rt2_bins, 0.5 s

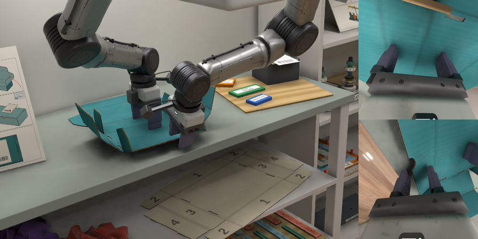R 288 10 30, 34 -3 -94, 94 -7 34, 40. L 475 2 15, 0 0 -100, -100 6 0, 86. Base. Camera -766 697 603, 77 -50 -39, -56 -83 -5

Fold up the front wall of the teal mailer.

0 162 128 148 132 168 126 146 128 128 128 128 128 128 22 128 128 128
